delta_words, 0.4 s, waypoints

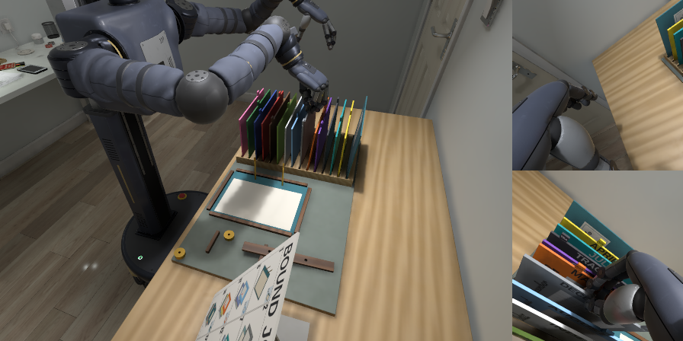R 147 405 736, 0 100 0, 94 0 -34, 0, tips 17 40 125, 28 52 125, 8 53 125, -10 40 60, -19 35 60. L 190 329 1038, 0 100 0, -96 0 29, 96, tips 15 12 123, 21 -106 124, 4 -106 125, -12 -107 122, -28 -104 102. Base. Camera 578, -1 65 76, 100 2 0

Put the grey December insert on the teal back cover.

R up 84 tipaway 0t503537480i491484492m498484491r500500500l501500500 L up 1
